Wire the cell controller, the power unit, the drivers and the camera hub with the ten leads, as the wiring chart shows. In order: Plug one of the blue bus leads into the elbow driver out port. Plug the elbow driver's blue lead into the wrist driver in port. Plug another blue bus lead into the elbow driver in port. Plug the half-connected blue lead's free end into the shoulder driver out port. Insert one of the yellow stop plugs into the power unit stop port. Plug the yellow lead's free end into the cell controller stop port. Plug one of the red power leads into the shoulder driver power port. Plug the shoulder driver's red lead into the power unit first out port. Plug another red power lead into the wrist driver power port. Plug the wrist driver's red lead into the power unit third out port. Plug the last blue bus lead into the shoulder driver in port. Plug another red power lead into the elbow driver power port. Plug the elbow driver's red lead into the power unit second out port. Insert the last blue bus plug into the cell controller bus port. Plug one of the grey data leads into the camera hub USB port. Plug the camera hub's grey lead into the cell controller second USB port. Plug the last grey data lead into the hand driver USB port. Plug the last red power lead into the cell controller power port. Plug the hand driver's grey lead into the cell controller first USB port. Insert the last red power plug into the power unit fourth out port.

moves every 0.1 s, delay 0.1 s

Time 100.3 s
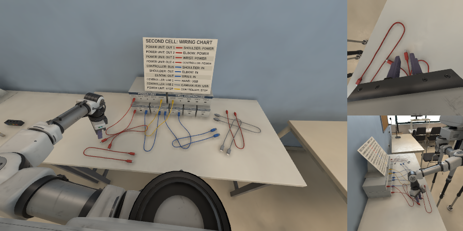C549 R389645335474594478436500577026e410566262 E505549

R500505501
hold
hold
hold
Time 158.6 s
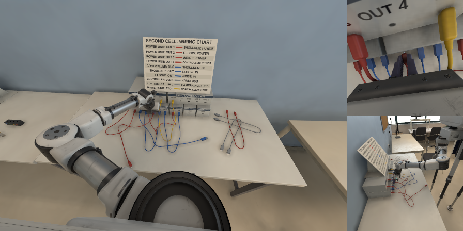C549 R460652387503593536600500492012e418576289 E505549

R501500512
R501500510
R500500501501500500500
hold
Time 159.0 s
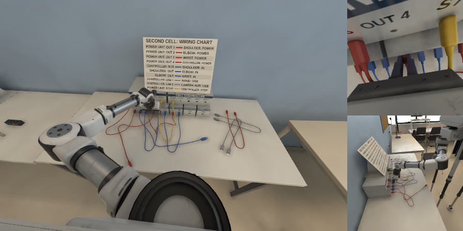C549 R461652389503594535600500492012e419576291 E505549

hold
R500500501501500500500
hold
hold
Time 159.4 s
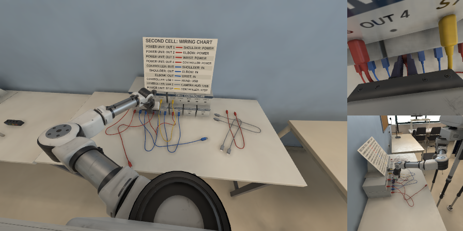C549 R460652388503593536600500492012e418576290 E505549

R500500500502500500500
hold
R500500499
hold
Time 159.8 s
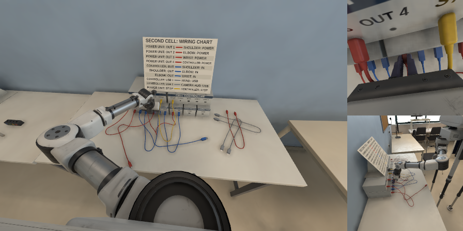C549 R460652388503593537600500492012e418577289 E505549

hold
R500500499500500500511
hold
hold
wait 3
